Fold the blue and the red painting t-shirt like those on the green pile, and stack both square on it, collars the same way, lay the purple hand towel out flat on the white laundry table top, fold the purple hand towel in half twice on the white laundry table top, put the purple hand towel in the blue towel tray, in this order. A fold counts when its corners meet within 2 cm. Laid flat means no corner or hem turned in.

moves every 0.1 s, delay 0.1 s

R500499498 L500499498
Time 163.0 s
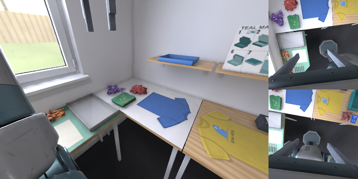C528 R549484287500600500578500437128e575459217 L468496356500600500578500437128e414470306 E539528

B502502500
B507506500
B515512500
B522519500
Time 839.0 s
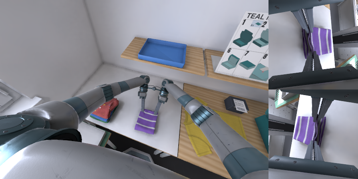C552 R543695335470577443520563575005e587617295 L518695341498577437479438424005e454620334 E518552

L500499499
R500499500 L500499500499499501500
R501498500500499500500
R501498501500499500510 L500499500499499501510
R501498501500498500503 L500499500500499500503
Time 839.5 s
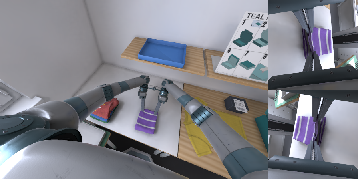C552 R544695335470577443520563575005e587617295 L518695342498577436480437425005e455620334 E518552

R500498501500499500513 L500498500500499500510
R500497500500499500500
R500497499 L500497500
R500497499
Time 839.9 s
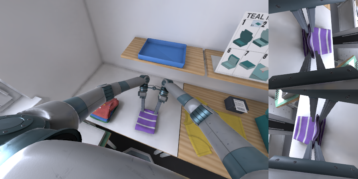C552 R544695336471577443519563575019e586616296 L518695342498577436481437425018e455620334 E518552

hold
hold
hold
R500499500500500500504 L500499500500500500504
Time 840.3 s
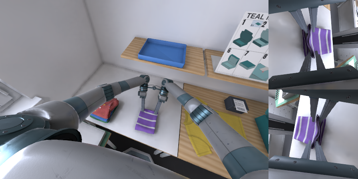C552 R544695336471577443519563575018e586616296 L518695342498577436481437425018e455619334 E518552

R501499501 L500499501
R501499503 L501499503
R501498504 L501498504
R502498505 L501498506
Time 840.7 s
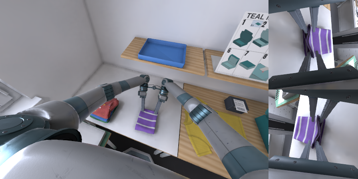C552 R544695337471577443519563575022e585616297 L518695343498577436481437425022e456619334 E518552

R502497506 L501497507
R502497508501500500500 L502497508
R502497509 L503496509501500500500
R502496509502500500500 L503496509502500500500
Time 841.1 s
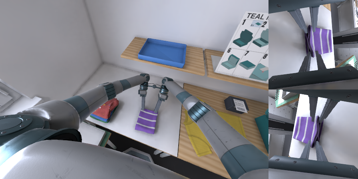C552 R545694339471577443519563575022e583614299 L519694346498577436481437425022e458618335 E518552

R503495509503500499500 L502494510503500500500
R502493509503500499500 L502494509503500499500
R502493508503500499500 L502493508503500499503
R502493506 L501494506
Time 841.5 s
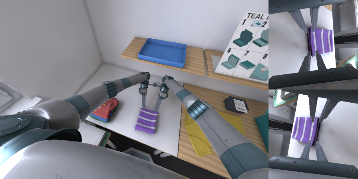C552 R546693343472579445519561577022e582612301 L520693349499578438481439423022e460616336 E518552

R501494504502500500500 L501494504502500500500
R501495502 L501495503
R501496501 L501496502
R501497500501500500500
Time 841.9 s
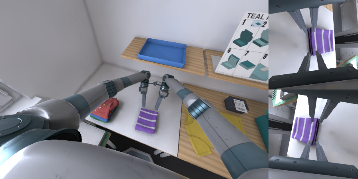C552 R546691345472580446519559578022e582611301 L520691351499580439481440422025e459615337 E518552

L500498500
hold
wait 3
R500498498
R500498497 L499498498
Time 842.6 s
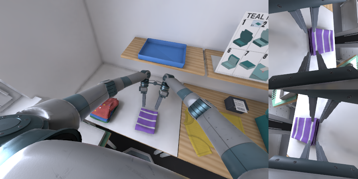C552 R546691345472580447519559579022e583611301 L520691352499580440481441422025e460614337 E518552

hold
hold
hold
R505497496502501500503 L500498498502500500520
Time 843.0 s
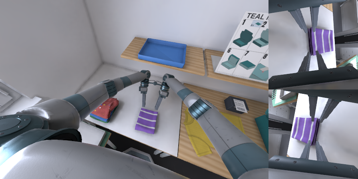C552 R546691345472580447519559579022e583611301 L520691352499580440481441422025e459614337 E518552

R510495493504501500500 L500498497
R515494490506502500500 L500498495503501499500
R516494488507502501500 L501498494504501499500
R518495484508502500500 L501497494505501499500
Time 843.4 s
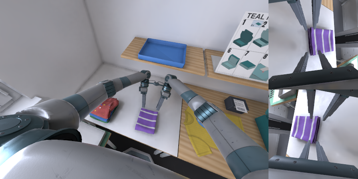C552 R549690343472583451521555581025e590613297 L520690351499581442480443421045e458615337 E518552

R518496480509502498503e542508470 L500497494505501500500
R518496474510502497500e546508464 L500497494505501500500
R517497467512501496505 L501496492506502500500
R514498461513501495500 L501496491507502500500
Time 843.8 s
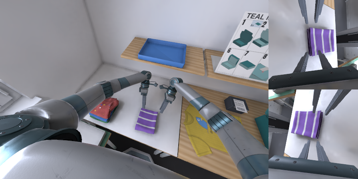C552 R556689337473588462524545586034e605616287 L521690349498585447479448417045e454616337 E518552

R510499456515501495508 L501495490508502500500
R504499452517502494500 L501495489509502499500
R500500449518502494509 L501495487509502499503
R495499446519502493500 L501494486510502499500
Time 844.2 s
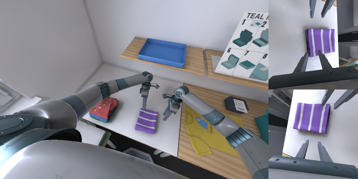C552 R559689323479596479528526593051e621620269 L521689346497589455477456413045e449617336 E518552

R492499444520502493509 L501494485510502499509
R489499442521502493500 L502493484511502499500e488501499
R487499443522502493506 L502493483511502499509
R486499446522502493500 L502493482511502499500
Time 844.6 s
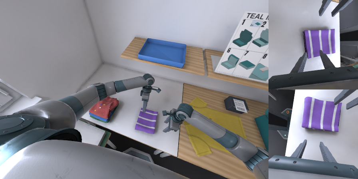C552 R557689304487599504531501595066e630623250 L522687342497594467474467409066e444619335 E518552

R485500450522501493506 L502493482511502498509
R485501453521500493500 L501494482511502498500
R485503457521500493504 L501494482510502498507
R486504460520500493500 L502494482509502499500
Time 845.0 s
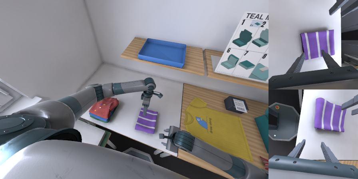C552 R552689288495596529531474591076e631629232 L523685336498598480472480406082e440620335 E518552

R487505463519500493504 L502494483509502499505
R489505468517500494500 L502495485508502499500
R490505471515500495500 L502496486507501499504
R491505475513500495500 L502497487506501499500
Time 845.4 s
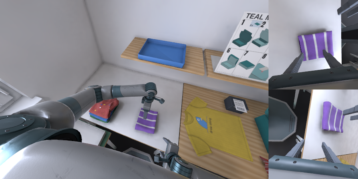C552 R549691276502588548529453584079e626634215 L524683331499600490469490405091e439621334 E518552

R492505478511500496504 L501498488505500499500
R493504482510500496500 L501498489505500499500
R494504484509500497500 L500498490504500500504
R494504486508500497500 L501498492504500500500
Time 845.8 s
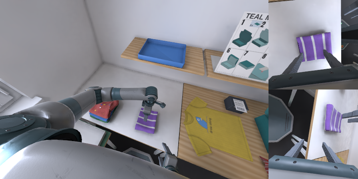C552 R546693269506581559526442577083e623636204 L524683328500600497469497405095e440623333 E518552

R495503488506500498500 L501499493503500500500
R496502492504500498500 L500499495
R498500495502500499503
hold
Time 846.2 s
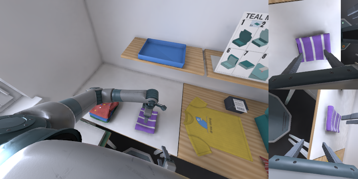C552 R545694265508576564525436573083e620637198 L525682326500600500469500405094e441624332 E518552

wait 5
R499500500
R499500501 L499500500
Re501500505
hold
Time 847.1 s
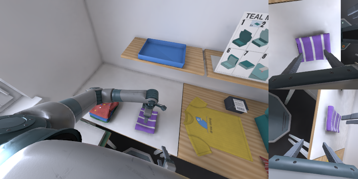C552 R545694265508576565525436573086e620637198 L525682326500600500469500405094e440624332 E518552

hold
hold
L499504500
L499510500
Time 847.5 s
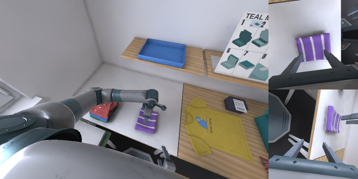C552 R545695265508576565525436573086e620637199 L525683326500600500469500405094e440624332 E518552

L499519500
L499525499
L499529499
L499530499501500499500
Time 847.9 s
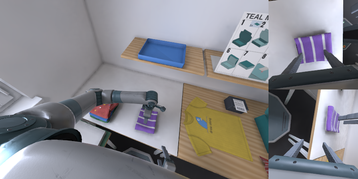C552 R545695265508576565525436573086e620637199 L525688326500600500469500405094e440625330 E518552

L499526500
L499520499
L499511500
hold
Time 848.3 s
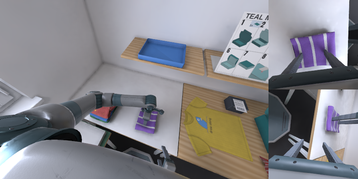C552 R545695265508576565525436573086e620637199 L524697326500600500469500405094e439628327 E518552

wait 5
L500501500
hold
L499500499500499500500
L499500499500496500500
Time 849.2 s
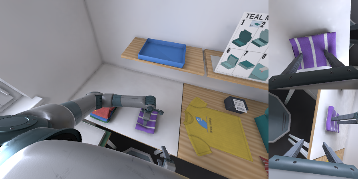C552 R545695266508576565525436572086e621637199 L525699326500600501469501405094e439628327 E518552

L499500499500494500500
L499500499500492500500
L499500498500490500500
L499501498500489500500
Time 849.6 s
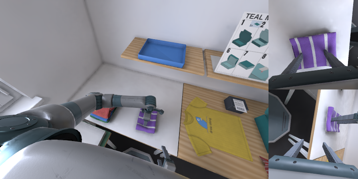C552 R545695266508576565525436573086e620637199 L525698326500600500476501403094e439629326 E518552

L498501497500487500500
L498501497500485500500
L498500496500484500500
L498500495500482500500
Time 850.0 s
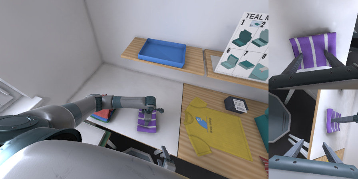C552 R545695266508576565525436573086e620637199 L524699325500600500490501400094e439631324 E518552

L497501493500481500500
L497501493501480500500
L497501492500480500500
L497500491500480500500
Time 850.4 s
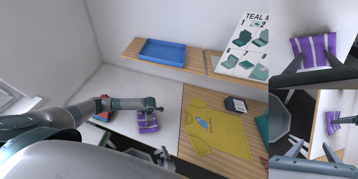C552 R545695265508576565525436573086e620637199 L524699324500600501512501401094e439634321 E518552

L497500491500481500500
L497501491500481500500
L497501492500483500500
L497501491500484500500
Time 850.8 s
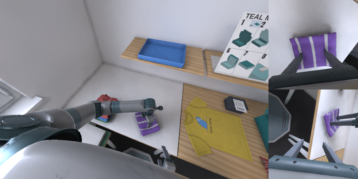C552 R545695266508576565525436573086e620637199 L523699321500600501533501406094e438637317 E518552

L497501491500486500500
L497501492500487500500
L497501493500489500500
L497500494500490500500
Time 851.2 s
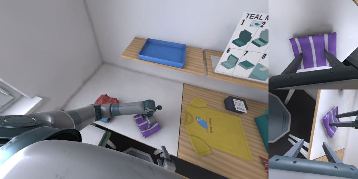C552 R545695266508576565525436573086e620637199 L522699319500600501548501412094e438640313 E518552

L498501494500491500500
L498501494500492500500
hold
hold
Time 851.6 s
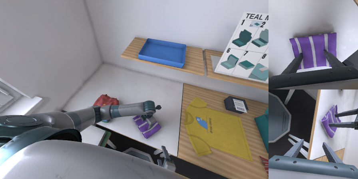C552 R545695266508576565525436573086e621637199 L522699318500600501556501417094e438642310 E518552

hold
L499501498500499501500
L498501497500497501500
L497500494499494501500
L497501493499492500500
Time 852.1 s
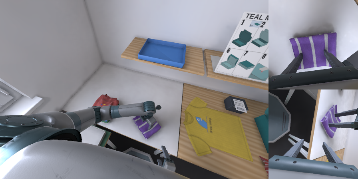C552 R545695266508576565525436573086e621637199 L522699317500600501558501418094e438642310 E518552

L497501492499491500500
L497501492500489500500
L497500491500488500500
L496501489500487500500
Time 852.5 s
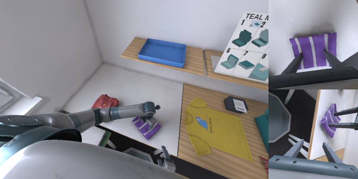C552 R545695266508576565525436572086e621637199 L521699315499600501566501425094e438644307 E518552

L496501488500487500500
L496501487500485500500
L495500486500484500500
L494501484500483500500
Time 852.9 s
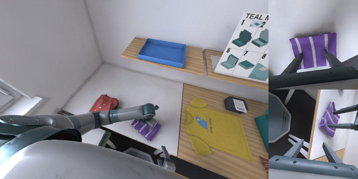C552 R545695266508576565525436573086e620637199 L520699312500600501576501435094e438646303 E518552

L494501483500483500500
L494501481500483500500
L493501480500483501500
L493501479500485501500
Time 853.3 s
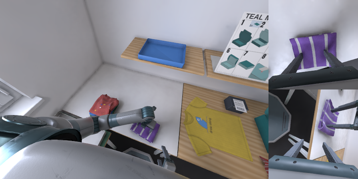C552 R545695266508576565525436573086e620637199 L519699307500600501587501451094e437649296 E518552

L493501479500487500500
L493500480500491500500
L493501480
L494501481
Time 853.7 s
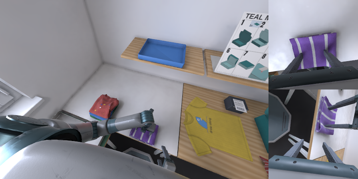C552 R545695266508576565525436573086e620637199 L517699301499600501594501466094e436652289 E518552

L494501482
L494501484
L494501485
L495501486
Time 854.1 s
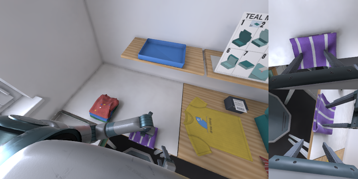C552 R545695266508576565525436573086e621637199 L515699296499600501594501467094e434653285 E518552

L495501487
L496501488
L496501489
L497501492
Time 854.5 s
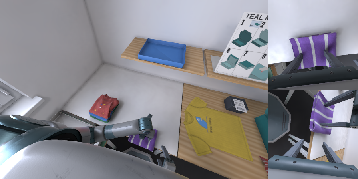C552 R545695266508576565525436573086e621637199 L514699292499600501594501467094e433654283 E518552

hold
hold
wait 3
R499498499 L498499498
R499492499e500493501 L498493498e500493500
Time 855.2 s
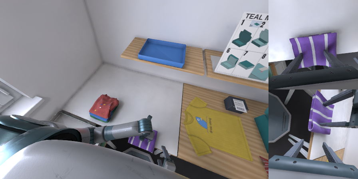C552 R545695266508576565525436573086e621637199 L514699290499600501594501467094e433654282 E518552

R499483499e500484501 L499484498e500484500
R499473500e501476500 L499474499e501476500
R499467500e500473500 L500468499e502473501
R499467499e500472500 L499467499e502473501
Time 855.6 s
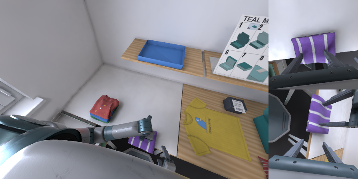C552 R545694266508576565525436572086e621637199 L513698290499600501594501467094e433654282 E518552

R499471499e500473500 L499470500e501473501
R499475499e500473500 L499474500e500473500
R499481500e500474501 L499481500e499474499
L499489499
